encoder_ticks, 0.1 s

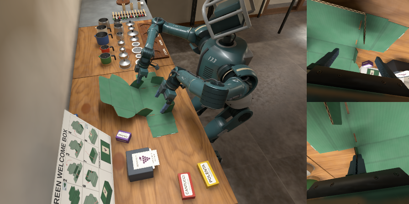R joints 98 39 -98 109 -103 79 -110, 491 -136 850, 32 0 -95, -3 100 -1, 2. L joints 124 34 -118 132 77 -69 99, 409 114 887, 48 1 -88, -2 100 0, 110. Torso joints 264. Base. Camera 574 838 1685, -12 -67 -73, -98 20 -2
3160,2494,933,3291,874,2944,800,2,3463,2439,703,3545,2922,1267,3180,110,264,0,0,2048

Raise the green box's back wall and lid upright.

3168,2509,903,3351,833,2924,852,0,3465,2439,705,3543,2926,1267,3176,110,262,0,0,2048
